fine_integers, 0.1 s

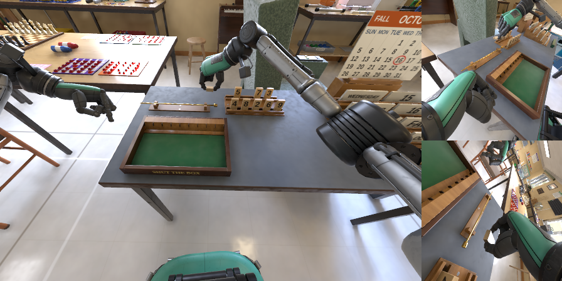R 724 -54 94, 34 1 -94, 11 99 5, 13, tips 15 28 124, 15 66 126, 7 44 64, -10 42 58, -22 41 52. L 573 272 84, -53 -48 -70, -75 65 13, 0, tips 21 -44 81, 18 -48 125, 6 -43 74, -10 -40 66, -22 -39 60. Base. Head -5 33. Camera 220 -8 388, 63 -7 -77, -8 -100 3
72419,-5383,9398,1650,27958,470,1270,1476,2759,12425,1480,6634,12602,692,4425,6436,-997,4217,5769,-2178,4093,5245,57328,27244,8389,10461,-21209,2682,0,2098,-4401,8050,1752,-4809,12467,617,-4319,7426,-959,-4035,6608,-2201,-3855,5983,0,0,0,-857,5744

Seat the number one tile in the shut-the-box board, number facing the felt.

69391,-3789,9960,2214,29571,724,0,1575,3536,12269,1585,5810,12391,690,4430,6458,-1002,4223,5774,-2148,4087,5258,57331,27241,8401,10462,-21213,2683,0,2142,-4432,8059,1710,-4805,12417,619,-4318,7416,-956,-4035,6598,-2199,-3855,5975,1,2,3,-852,5743
